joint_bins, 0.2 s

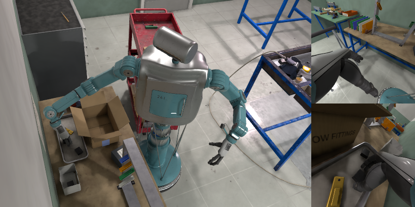R joints -2 47 25 51 80 -82 -91, 256 -582 24, -17 4 -99, 74 67 -10, 55, tips 15 12 124, 21 81 126, 4 81 125. L joints -26 39 22 128 68 -69 23, 300 291 169, -17 -57 -81, -98 -1 21, 96, tips 15 12 123, 21 -106 124, 4 -106 125. Torso joints 376. Base. Camera 1226 -86 1526, -68 1 -73, -10 99 11

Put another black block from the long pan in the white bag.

130 128 129 124 128 130 132 121 128 130 128 128 126 128 128 126 128 128 128 128 128 128 128 128 255 128 128 128 128 128 128 128 128 128 128 128 128 128
